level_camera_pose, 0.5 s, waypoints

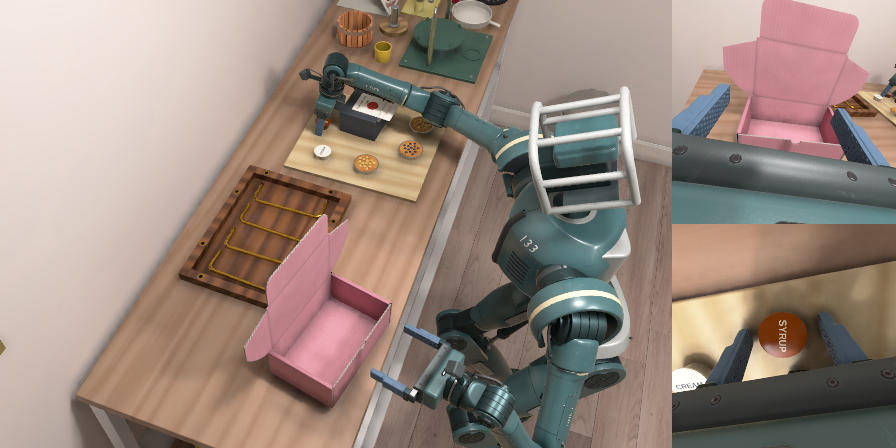R -33 1410 1534, -17 98 5, 30 0 96, 72. L 112 1207 676, -82 7 56, 57 5 82, 110. Base. Camera 1436, 0 77 63, 100 0 0
R492853634483598505530500596072 L528802419418507556557505582110 B500500500

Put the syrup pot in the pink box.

R491851634483598505530500595042
